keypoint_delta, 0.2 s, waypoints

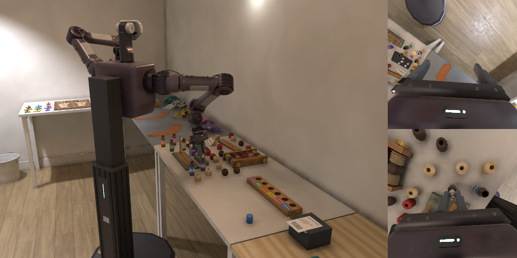R 47 706 1777, 19 97 -14, -60 0 -80, 17. L -490 365 2231, 0 100 0, -82 0 57, 110. Base. Camera 809, 0 30 95, 100 0 0

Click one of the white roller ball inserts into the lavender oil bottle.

R499501501490500486511500514 L500500500 B500500500
